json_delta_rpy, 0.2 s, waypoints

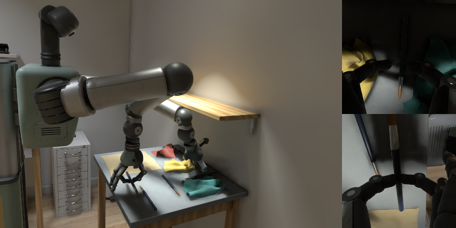R 338 -104 49, 0 0 -100, -100 2 0, 4, tips 0 -13 129, 23 77 145, 0 9 130, -23 77 145. L 697 -60 49, 51 18 -84, 10 -98 -15, 22, tips 0 21 129, 23 -103 129, 0 -19 131, -23 -103 129. Base. Camera 72 -996 560, 42 88 -22, 91 -42 7

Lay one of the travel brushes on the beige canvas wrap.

{"right": {"position": {"x": 0.0, "y": 0.1, "z": 0.1}, "grip": 0.00, "thumb": {"thumb_x": 0.0, "thumb_y": 2.6, "thumb_z": -1.3}, "index": {"index_x": 0.0, "index_y": 0.6, "index_z": -0.4}, "middle": {"middle_x": 0.0, "middle_y": -5.3, "middle_z": -3.4}, "ring": {"ring_x": 0.0, "ring_y": 0.6, "ring_z": -0.4}}, "left": {"position": {"x": 1.0, "y": -0.2, "z": -1.0}, "thumb": {"thumb_x": 0.0, "thumb_y": -0.5, "thumb_z": -0.1}, "index": {"index_x": 0.0, "index_y": 0.6, "index_z": 0.2}, "middle": {"middle_x": 0.0, "middle_y": -0.7, "middle_z": 0.0}, "ring": {"ring_x": 0.0, "ring_y": -0.1, "ring_z": -0.1}}, "base": {"forward": 0.2, "left": 0.0, "turn_left": 0.0}}
